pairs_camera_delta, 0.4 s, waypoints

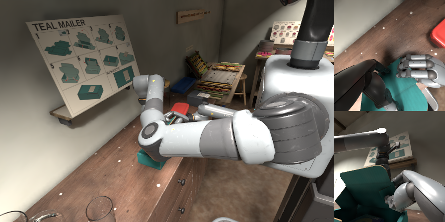R -11 79 925, -73 61 -30, -62 -78 -9, 1, tips 18 42 121, 25 60 124, 6 59 124, -14 59 120. L -32 72 876, 68 73 8, 62 -51 -60, 96, tips 17 12 122, 29 -102 125, 6 -106 124, -18 -107 121. Base. Camera 626, -4 -87 -49

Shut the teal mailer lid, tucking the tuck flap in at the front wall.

R: position x=-4 y=+4 z=+4 rotation rx=-0.1 ry=+0.6 rz=-0.4 grip=-1 thumb thumb_x=+3 thumb_y=+22 thumb_z=-11 index index_x=-1 index_y=-17 index_z=-7 middle middle_x=+0 middle_y=-8 middle_z=-3 ring ring_x=+0 ring_y=-2 ring_z=-1 | L: position x=+7 y=+14 z=+4 rotation rx=+1.8 ry=-2.4 rz=+4.3 thumb thumb_x=+0 thumb_y=+0 thumb_z=+0 index index_x=+0 index_y=-3 index_z=-1 middle middle_x=+0 middle_y=-1 middle_z=+1 ring ring_x=+0 ring_y=+0 ring_z=+0 | base forward=+0 left=+0 turn_left=+0.0
